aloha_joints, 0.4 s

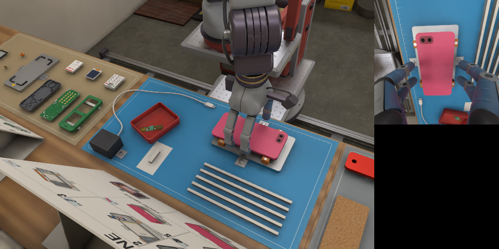R joints -33 21 117 0 42 33, 706 256 853, -1 0 -100, 100 -1 -1, 87, tips 18 -51 146, 18 52 146, -18 51 146, -18 -51 146. Torso joints 294. Camera 1123 428 1404, -50 -42 -76, -52 84 -12
[-0.577, 0.365, 2.046, 0.006, 0.735, 0.583, 0.69, 0.018, -0.051, 0.146, 0.018, 0.052, 0.146, -0.018, 0.051, 0.146, -0.018, -0.051, 0.146, 0.294]

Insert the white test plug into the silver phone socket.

[-0.577, 0.355, 2.040, 0.006, 0.752, 0.583, 0.76, 0.018, -0.058, 0.147, 0.018, 0.058, 0.147, -0.018, 0.057, 0.147, -0.018, -0.058, 0.147, 0.294]
